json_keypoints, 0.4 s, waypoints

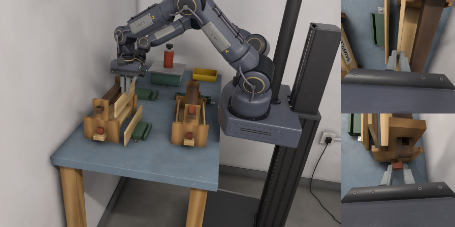R 618 -4 108, 11 64 -76, 97 9 22, 23. L 553 182 169, 0 3 -100, 100 9 0, 7. Base. Camera 127 1218 647, 19 -87 -46, -97 -25 7
{"right": {"points": [605.0, -80.9, 198.3, 597.5, -5.4, 102.8, 639.4, -1.8, 112.2]}, "left": {"points": [553.7, 178.0, 289.2, 566.9, 183.0, 169.3, 539.7, 180.6, 169.3]}, "base": [0.0, 0.0, 0.000]}

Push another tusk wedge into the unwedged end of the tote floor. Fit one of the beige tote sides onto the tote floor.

{"right": {"points": [603.7, -51.3, 179.6, 605.8, 26.9, 88.0, 625.3, 28.7, 92.2]}, "left": {"points": [553.6, 178.1, 289.6, 563.2, 182.8, 169.6, 543.3, 181.0, 169.6]}}
